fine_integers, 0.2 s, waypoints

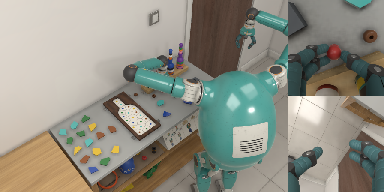R 477 -242 252, 0 0 -100, 48 88 1, 45, tips 0 -32 145, 12 30 146, -12 31 146. L 420 313 37, 0 1 -100, -4 100 1, 17, tips 0 15 145, 12 -20 147, -12 -17 146. Base. Camera -985 605 1434, 69 -8 -71, -16 -99 -4
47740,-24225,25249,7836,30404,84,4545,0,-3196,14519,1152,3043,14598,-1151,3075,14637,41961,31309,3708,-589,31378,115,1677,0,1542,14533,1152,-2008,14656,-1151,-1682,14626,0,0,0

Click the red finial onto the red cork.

47747,-24191,25300,7726,30459,40,4495,0,-3219,14521,1151,3054,14591,-1152,3027,14629,42065,31238,15840,-586,31379,131,116,0,48,13937,1151,-654,14262,-1152,-603,14298,-6,4,-2
